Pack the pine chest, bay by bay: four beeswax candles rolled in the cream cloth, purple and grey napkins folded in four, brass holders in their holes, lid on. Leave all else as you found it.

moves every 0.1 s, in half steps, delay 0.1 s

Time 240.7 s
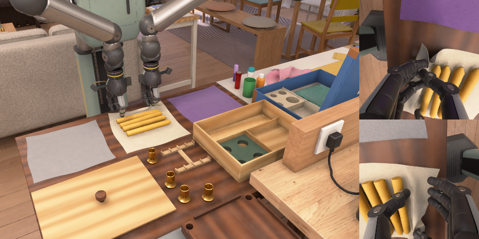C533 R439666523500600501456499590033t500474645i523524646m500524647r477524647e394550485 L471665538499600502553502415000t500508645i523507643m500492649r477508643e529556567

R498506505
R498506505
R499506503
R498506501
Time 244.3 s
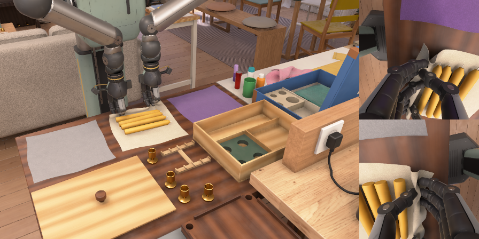C533 R439670523500600500456500590000t500488646i523508646m500506647r477504647e396552485 L471665538499600502553502415000t500508645i523507643m500492649r477508643e529556567

Ri500495500m500498499
Ri500495500
Ri500495500
R498504501t500504498i500500499m500497499r500498499
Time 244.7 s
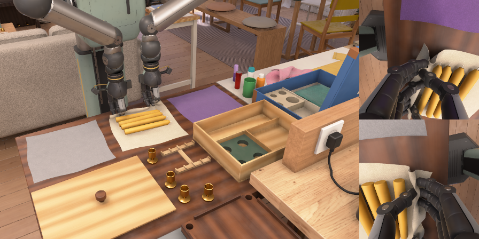C533 R439670523500600500456500590000t500488645i523503647m500505647r477500647e396552485 L471665538499600502553502415000t500508645i523507643m500492649r477508643e529556567

Rt500510496i500498498m500494498r500496498
Rt500515493i500496497m500491496r500493496
Rt500517492i500495497m500489495r500493496
hold
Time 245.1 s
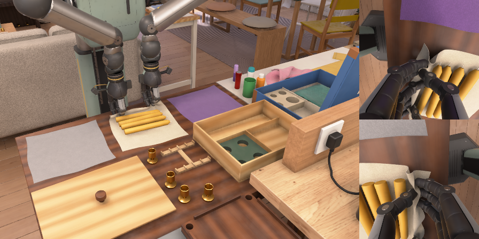C533 R439670523500600500456500590000t500489645i523500644m500506647r477496644e396552485 L471665538499600502553502415000t500508645i523507643m500492649r477508643e529556567

R498502501m500489496r500497499
R501502497i500499500
R503504496
R504504494
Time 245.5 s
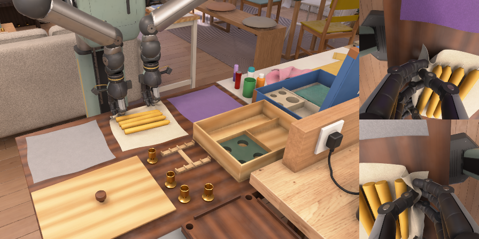C533 R440670523500600500456500590000t500491644i523497643m500507647r477493643e395552485 L471665538499600502553502415000t500508645i523507643m500492649r477508643e529556567

R504504491
R504504491
R504504494
R503504496
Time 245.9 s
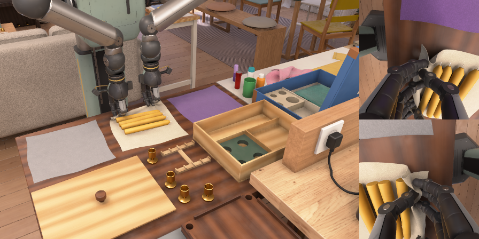C533 R441670521500600501456499590000t500491644i523497643m500507647r477493643e395552485 L471665538499600502553502415000t500508645i523507643m500492649r477508643e529556567

R501504497
hold
hold
hold
